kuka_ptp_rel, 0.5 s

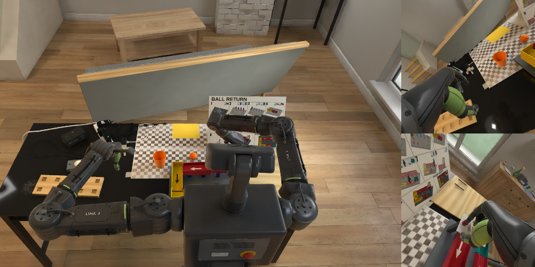R joints 100 6 -115 73 91 -102 153, 519 -96 179, 1 2 -100, 0 -100 -2, 14, tips 15 26 124, 15 66 124, 6 44 74, -10 40 66, -21 39 60. L joints 83 98 -82 121 74 -56 29, 401 424 231, 1 -1 -100, -100 0 -1, 36, tips 15 -11 124, 15 -82 125, 6 -43 74, -10 -40 66, -21 -39 59. Torso joints 384. Base. Camera -424 151 1247, 70 -6 -71, -4 -100 5

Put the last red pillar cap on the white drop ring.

R: PTP_REL {A1 6.20, A2 5.36, A3 2.67, A4 8.71, A5 0.14, A6 -2.60, A7 -3.49}
R: GRIP(16.1)
R: SET_index({index_x 0.1, index_y -0.2, index_z 0.1})
L: PTP_REL {A1 0.04, A2 0.27, A3 0.02, A4 0.30, A5 -0.01, A6 0.03, A7 0.04}
L: GRIP(36.6)
